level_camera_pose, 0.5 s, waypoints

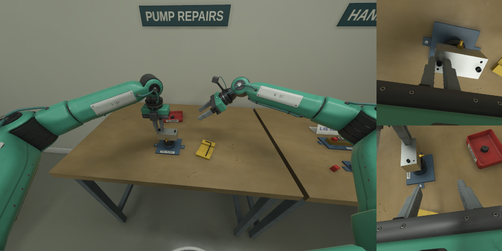R 62 335 520, -75 65 7, 9 0 100, 64. L -137 380 458, 0 100 0, 100 0 -8, 15. Camera 1320, 0 62 79, 100 0 0
R516584380425565507509500600064 L466595365500600500600500492015

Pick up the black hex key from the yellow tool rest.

R516584380425566507509500600064 L466595365500600500542500591015
